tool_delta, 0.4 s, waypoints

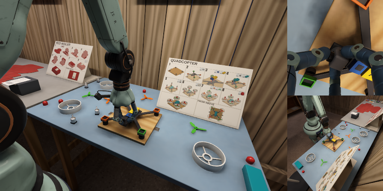R -61 345 456, 4 100 4, 42 -6 91, 21, tips 0 -16 144, 16 9 145, -18 10 145. Base. Camera 406, 3 45 90, 100 -7 0

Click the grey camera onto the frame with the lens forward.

R500499508500500500485t500513493i479488487m521488488 B500500500
